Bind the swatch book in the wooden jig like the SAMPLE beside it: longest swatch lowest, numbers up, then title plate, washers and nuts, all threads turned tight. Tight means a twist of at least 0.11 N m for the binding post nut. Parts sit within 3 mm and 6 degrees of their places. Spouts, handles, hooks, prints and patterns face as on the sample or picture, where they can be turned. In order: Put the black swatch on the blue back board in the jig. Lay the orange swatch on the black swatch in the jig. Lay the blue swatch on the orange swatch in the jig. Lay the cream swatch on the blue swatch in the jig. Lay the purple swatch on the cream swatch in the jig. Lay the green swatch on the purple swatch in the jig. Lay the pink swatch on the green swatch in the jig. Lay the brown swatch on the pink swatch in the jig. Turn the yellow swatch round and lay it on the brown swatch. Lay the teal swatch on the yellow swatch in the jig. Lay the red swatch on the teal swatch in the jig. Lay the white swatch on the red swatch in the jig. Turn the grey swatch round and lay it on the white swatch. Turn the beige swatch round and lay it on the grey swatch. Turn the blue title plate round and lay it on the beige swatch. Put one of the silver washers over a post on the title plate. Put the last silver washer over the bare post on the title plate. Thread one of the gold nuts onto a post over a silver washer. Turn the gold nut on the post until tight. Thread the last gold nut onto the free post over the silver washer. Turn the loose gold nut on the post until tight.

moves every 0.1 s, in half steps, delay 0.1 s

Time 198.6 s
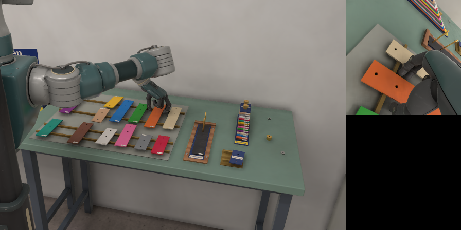C529 R491688606501600500598499480047t515515625i523577625m506578625r490540566l478539560e492606539

Rt500504500i500495500m500495500
Rt500499500i500498500m500495500
Rt500503500m500499500
R497498497t501505499m500500499r500500498l501500498
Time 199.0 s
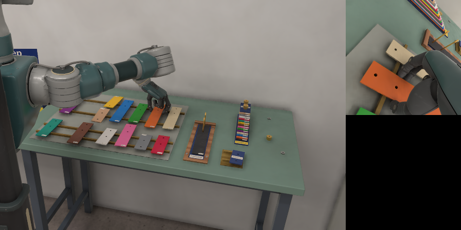C529 R491688606501600500598499480043t515516625i523574626m506573626r490540566l478539560e492606539

R497498492t501506499i500498499m500500499r500500497
R495498487t500505499m500498499l500500497
R496498485i500497500
R495498487t500503500i500498500m500498500
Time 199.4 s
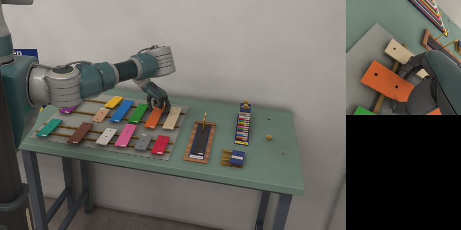C529 R491688604501600500598499480042t515517624i524574625m506575625r490540563l479539557e493606537

R497500492t500501500i500499500m500499500l500500501
Rt500499500i500501500m500501500r500500501
Ri500502500m500502500
R497498497t500498500i500503500m500503500
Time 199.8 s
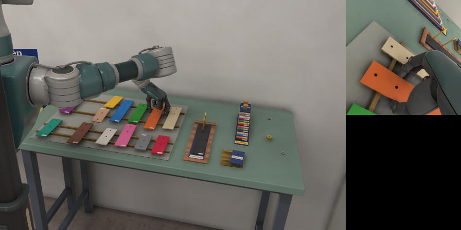C529 R491688603501600500598499480044t515516624i524575625m506575625r490540563l478539557e493606537

Ri500502500l501500500
R498498499t500499500l501500501
R500498504i500501500r500500501
R501498509r500500502l500500502
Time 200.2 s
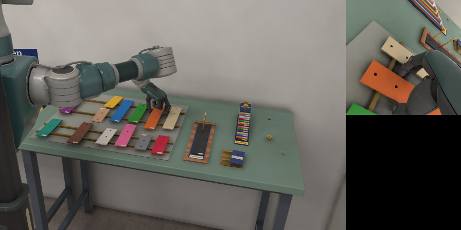C529 R491688603501600500598499480047t515515624i524577625m506578625r490540564l479539558e493606537

R500498511
R501498509
R500498504
hold
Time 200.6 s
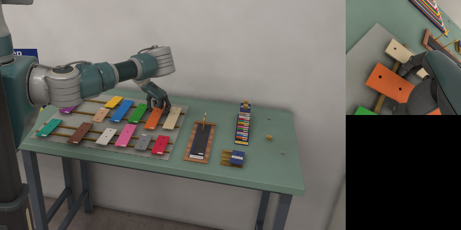C529 R491688606501600500598499480048t515515624i524578625m506578625r490540566l479539559e492606538

hold
Rt500503500i500497500m500497500
Rt500505500i500495500m500495500
Rt500505500i500495500m500495500
Rt501500500i500495500m500499500
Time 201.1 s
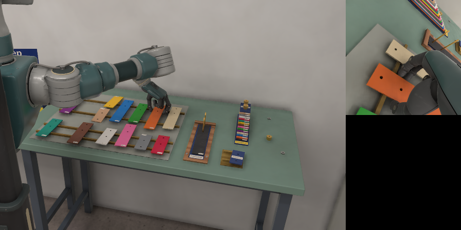C529 R491688606501600500598499480043t515517624i524575625m506575626r490540566l479539560e492606539

Rt500504500i500499500m500499500l500500499
Rm500499499r500500498l500500498
Rt500506499m500498499r500500497
Ri499498499l500500498
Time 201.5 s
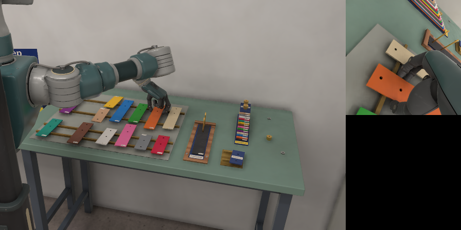C529 R491688606501600500598499480042t515517625i524575626m506575625r490540564l479539558e492606538

hold
hold
hold
R496482498
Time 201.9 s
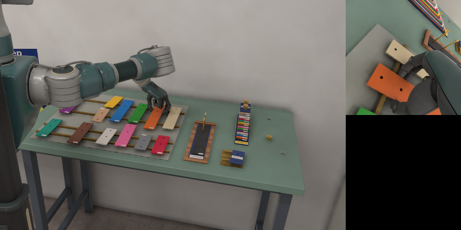C529 R491688606501600500598499480042t515518624i523574625m506575625r490540563l478539557e492606538

R500462496t500504500i500498500r500501499l501500499
R509438484
R520426469
R539436449
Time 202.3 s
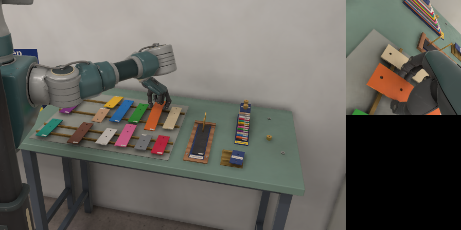C529 R493678604501600500598499480042t515517624i524574625m506575625r491541562l479539556e496601533

R555456432497500501500
R564470421
R563474418
R563480418497500501500
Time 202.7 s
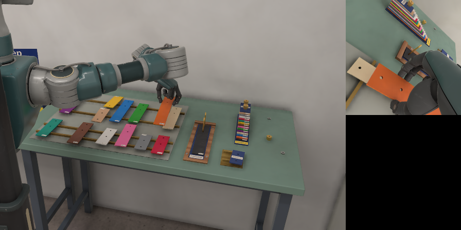C529 R506669589501600500598499480042t515517625i524574625m506575625r491541562l479539556e506600515

R563484418
R562494422
R558504427
R545508445
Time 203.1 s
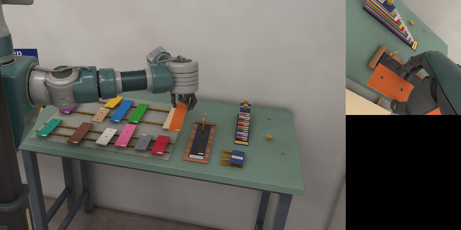C529 R520667572500600499598499480042t515517625i524574625m506575625r491541562l479539556e512605495

R528506464
R512502483497500501500
hold
hold
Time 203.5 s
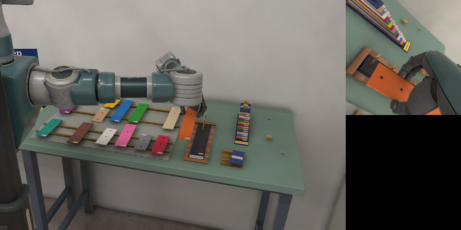C529 R526668566499600497598500480042t515517625i524574625m506575625r491541562l479539556e512606490

R499498497501502498500
hold
R505500498
R514500502
